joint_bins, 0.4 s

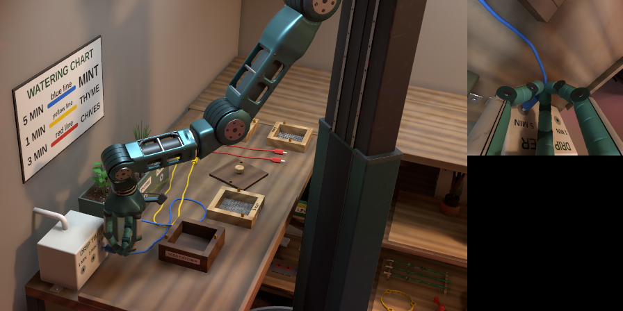R joints -1 27 57 -19 -98 -59, 520 11 55, 13 25 -96, 50 82 29, 0, tips 0 -11 153, 7 4 153, -4 2 152. Torso joints 807. Base. Camera 838 1217 1042, -38 -78 -50, -91 41 6

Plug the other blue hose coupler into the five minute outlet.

129 130 124 128 130 128 40 128 128 128 127 127 127 129 128 127 128 128 128 128
